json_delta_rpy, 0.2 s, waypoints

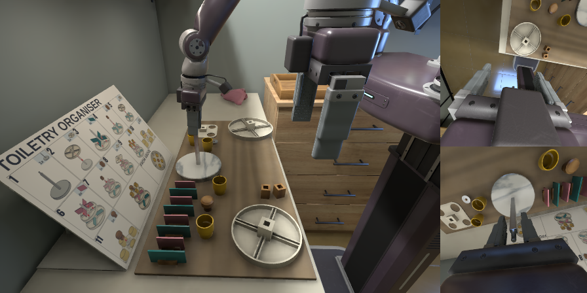R 542 -47 160, 8 -1 -100, 9 100 0, 32. L 325 258 310, 0 0 -100, 0 -100 0, 94. Base. Camera 437 529 449, 5 -85 -52, -100 -4 -2

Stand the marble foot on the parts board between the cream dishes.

{"right": {"position": {"x": 0.5, "y": -0.1, "z": 0.1}, "rotation": {"roll": -0.3, "pitch": -0.4, "yaw": 0.0}, "grip": 0.00}, "left": {"position": {"x": -0.1, "y": 0.1, "z": 0.0}, "rotation": {"roll": 0.0, "pitch": -0.1, "yaw": 0.0}}, "base": {"forward": 0.1, "left": 0.1, "turn_left": 0.0}}
